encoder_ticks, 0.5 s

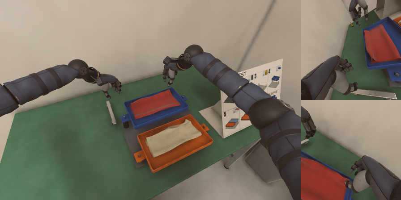R joints 74 17 -65 60 66 -62 14, 711 -52 173, -6 11 -99, 89 45 0, 13, tips 15 27 124, 15 67 125, 6 43 74, -10 40 66, -21 39 60. L joints 79 47 -87 80 89 -47 -6, 648 221 134, 0 -4 -100, -80 60 -2, 41, tips 15 -19 124, 21 -73 125, 4 -76 125, -13 -75 122, -28 -77 109. Torso joints 751. Base. Head 3 45. Camera 132 4 615, 71 4 -71, 5 -100 0
2893,2246,1311,2732,2796,1343,2202,13,15,27,124,15,67,125,6,43,74,-10,40,66,-21,39,60,2950,2586,1063,2959,3061,1519,1983,41,15,-19,124,21,-73,125,4,-76,125,-13,-75,122,-28,-77,109,751,0,0,2048,2082,2559

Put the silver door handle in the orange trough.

2893,2246,1311,2732,2796,1342,2202,13,15,28,124,15,67,125,6,43,75,-10,40,66,-21,39,59,2862,2606,1135,2896,3255,1431,1519,40,15,-19,124,21,-74,125,4,-75,125,-13,-75,122,-28,-77,109,751,0,0,2048,2083,2559
